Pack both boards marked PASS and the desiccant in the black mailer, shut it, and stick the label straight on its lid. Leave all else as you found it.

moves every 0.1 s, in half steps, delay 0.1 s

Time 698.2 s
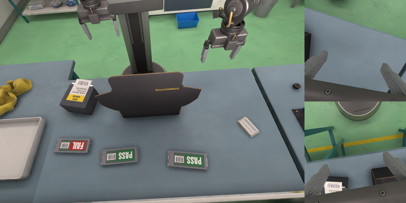C562 R443607390500600500599500511110e383524382 L561618361500600500599500511110e589532414

hold
B502500505
B508500519
L502500500 B516501538
B523501553
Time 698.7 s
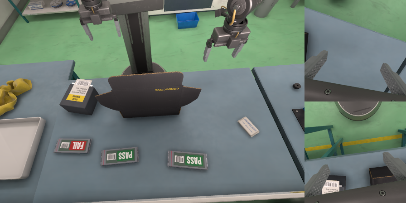C562 R446607388500600500599500514110e385524378 L565617363500600500599500515110e591532416

R508502496 L508506498 B527501559
R506500498 B528501561
B525501558
B520501547
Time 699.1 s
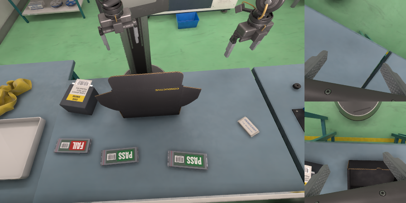C562 R465607376500600500596500530110e407524356 L586618371500600500595500530110e603533428

B512501529
L496496502 B506500510
R492500502 L494496498 B505500490
B510500472
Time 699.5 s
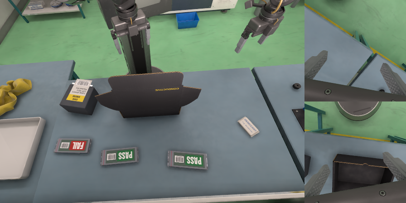C562 R476607371499600500592501539110e421524345 L598618377500600500592500539110e609533436

L496500494 B517500456
R500502492 L498504492 B522499444
B526499436
R496500498 L496500496 B527499435
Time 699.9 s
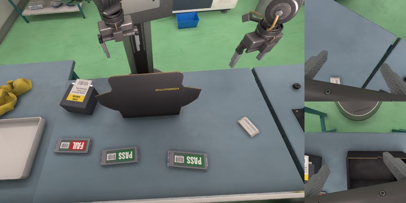C562 R464607363500600500597500525110e409524345 L585618351500600500597500525110e606533413

L496496500 B525499438
B522499444
B517499458
L504500504 B511500474
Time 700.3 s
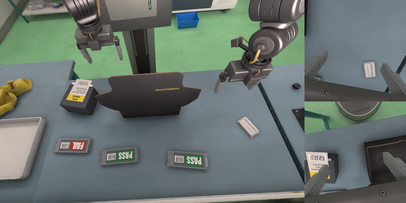C562 R448607355500600500600500508110e390524348 L565618322500600500600500508110e596532377

R504498504 L506500506
R506498504 L506498508
hold
hold
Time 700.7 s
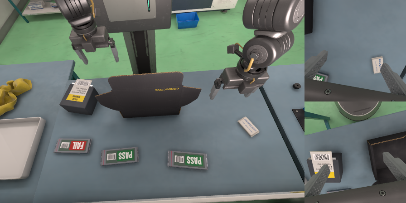C562 R446607354500600500600500504110e385524349 L562618318500600500600500505110e593533368

hold
hold
hold
hold
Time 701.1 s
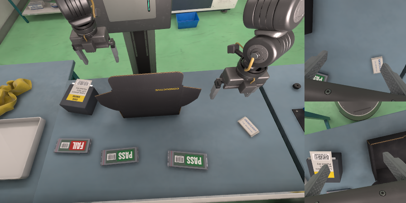C562 R446607354500600500600500505110e386524349 L562618318500600500600500505110e594533369

R482504482500514498474e476492513 L516510492500518500486
R461510459500532496500e453484525 L532522477500540500500
R439516433502550492500e431498527 L551538463500562500500
R430520415502564490500e420526516 L567548455500578500500
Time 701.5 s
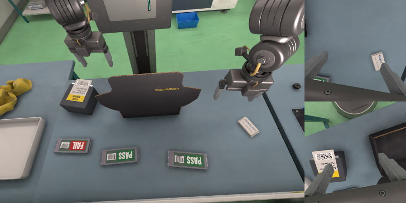C562 R441608348502600500599498490086e381523351 L567621315500600500599500486100e594534368

R432526401504574490500e428546504 L579550452500586500500e508546480
R446532393506580490500e448552495 L583548452498586500500e508554480
R470536387508582490500e478552482 L583544456498582500500e504550480
R494538384508580490500e507550470 L573538462498574498500e496540480
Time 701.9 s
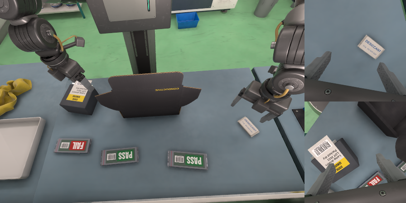C562 R429614328510600501580493440084e367530353 L583631305499600500574501432096e594542364

R522540386508570490500e539546457 L547538475498552498500e498538482
R544540389508562492500 L526538487500530498500e502538488
R564538391508554494500 L512526496500514500500
R574536398506546494500
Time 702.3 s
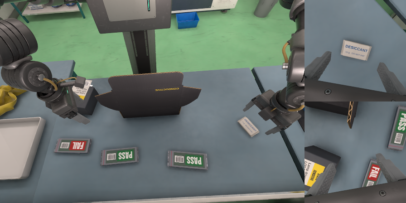C562 R434622304517599501541494409084e374540345 L592639301500600500547500412096e594550361

R580536402506538494500 L502500500
R582536408506532494500
R580538414504528496500
R576542424504524498500
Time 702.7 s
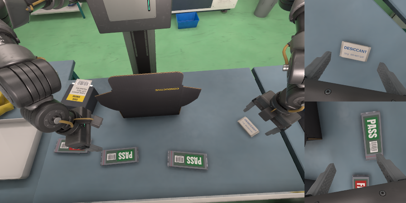C562 R447629286521598502518498402084e397549336 L592639301500600500547500412096e594551360

R563542443502518498500
R545540463500510498500
R522526484
R510512496
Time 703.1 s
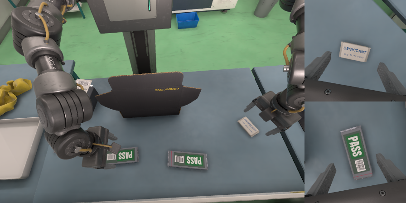C562 R460638273522598501504500400084e423561334 L593639301500600500547500412096e594551360

hold
R502500500
hold
hold
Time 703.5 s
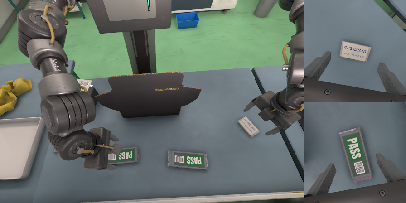C562 R460638273522598501504500400084e425562334 L592639301500600500547500412096e594551360

L500522502
L500544504
L500558506e512544498
L500556502e510544498
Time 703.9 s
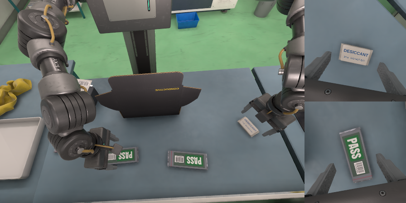C562 R460638273522597501504500400084e425562334 L592645301500600500547500412096e595554360

L502542502
L500526500500498500471
L498510500
hold
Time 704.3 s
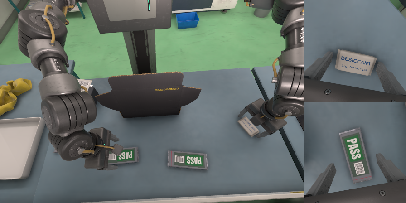C562 R460638273522598501504500400084e425562334 L593653302500600500548501412083e596561359

hold
L502496500498502500496
L500474502
L496448506500508500500
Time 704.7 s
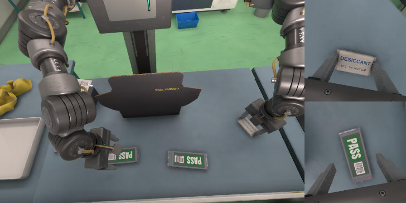C562 R460639273522598501504500400084e425562334 L593653302500600500547500412068e596561359

L482430518500528500500
L469428533500552500500
L459436547500570500500
L455448553502578500500e515448534
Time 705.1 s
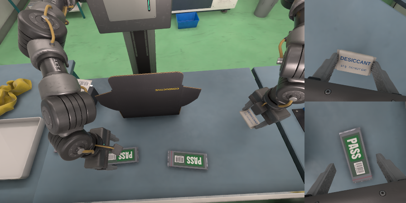C562 R460639273522597501504500400084e425562334 L588639306500600499523499403068e598552364

L451458555502580500500e511452530
L449464555502582500500
L447470555500582500500
L447474555500582500500
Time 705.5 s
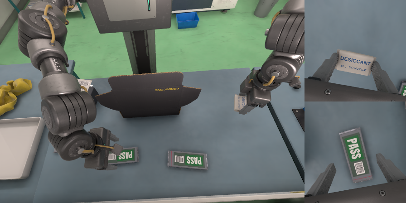C562 R460638273522597501504500400084e425562334 L578630317500600499465500406068e602543370

L445478555502580500500
L441482557502580500500e496472514
L437486559502580500500e492472510
L433488559502582500500e490476504
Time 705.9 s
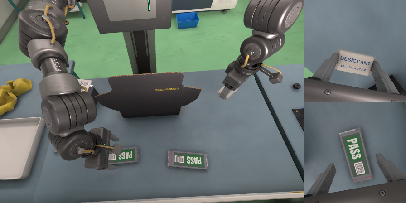C562 R461639273522598501504500400084e425562334 L566626329501600499419500442068e602537374

L429490558502582502500e486478498
L429494556502580502500e478480490
L425498550500582500500e468480481
L421502542500582500500e457482471
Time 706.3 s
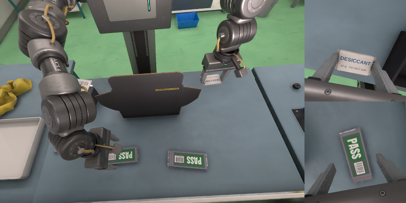C562 R460638273522598501504500400084e425562334 L552624341500600500400500497068e599532374

L417502530500582500500e447486463
L418502520502580502500e441490461
L420502506502580502500e437490461
L424502494500580502500e433490461
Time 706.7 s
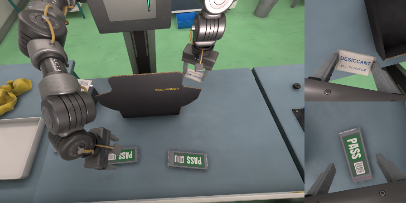C562 R460639273522598501504500400084e425563334 L535625347500600500416500554068e588529367

L426500482500580500500
L425500474500582500500
L429504469500578500500
L437506465500572500500
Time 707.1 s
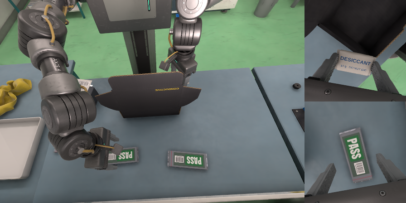C562 R460638273522598501504500400084e425562334 L519625342500600500460500591068e574527359

L453512471500556502500
L470516481500538502500
L486512490498518500500
hold
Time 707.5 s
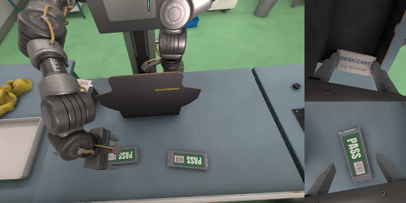C562 R460639273522597501504500400084e425562334 L511627337500600500493500600068e564529353

hold
hold
R500510500500498500500 L500528500e496514492
R502522500500496500500 L500560500e492536480
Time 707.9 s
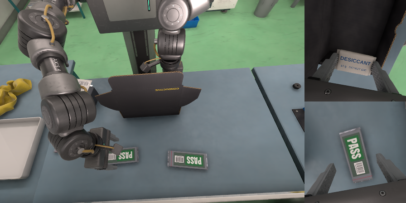C562 R460638273522597501504500400084e425562334 L510628337500600500495500600068e563530353

R502536500500496500500 L500586500e489560468
R502544500500496500500 L500590498e491564468
R502546500 L500578500e491556474
R502542500 L500556500e496544482
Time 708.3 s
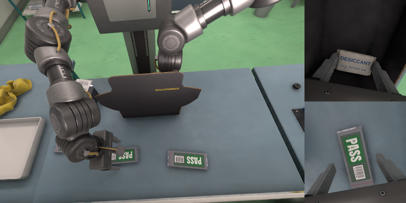C562 R461646273522598502507500400084e426567334 L510646337500600500495500600068e560540347

R500532500 L500534502e498526490
R500522502500500500470 L500518502500500500516e500512496
L500506500
R500502500
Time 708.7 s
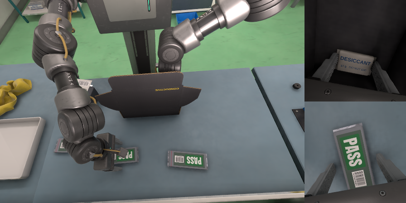C562 R461652273522598502508500400079e427572334 L510652337500600500495500600071e559547345

hold
hold
hold
R500496500500500500496 L500496500
R498474502 L500472500
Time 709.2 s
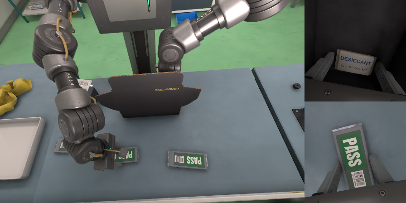C562 R461652273522598501508500400057e427572334 L510652337500600500495500600084e559547345

R490448504 L500442502
R466434513 L506414506
R437436525 L516400512500500502500
R409446542 L536416519e555438547
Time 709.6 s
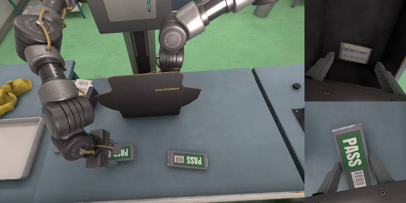C562 R456643275522598501507500400057e421565333 L511639337500600500495500600084e562539348

R393458558e334446516 L561442525500502506500e579458552
R394468574 L590468520502504512500e619490561
R404472586 L610484506502506522500e648518577
R422470600 L614494480503506528500
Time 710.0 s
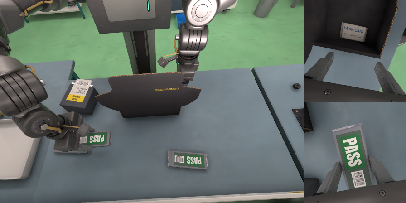C562 R435634287522597501507499400057e389554336 L525628341493600500497500600084e579530360

R436466611502500500500 L601496450501506532500
R457464621 L570496418501506532500
R477464625 L540498397499508530500
R511466622e455474537 L509504382498506522500
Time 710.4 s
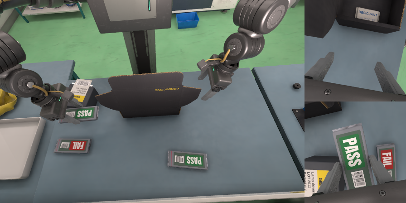C562 R424627310522597500507498400057e362549347 L544627329470595502502499600084e603540374

R542470617504502500500 L489508370498504516500
R578476596 L469512371500502512500
R606486574 L457514373498502510500
R623496549 L449518377498502506500
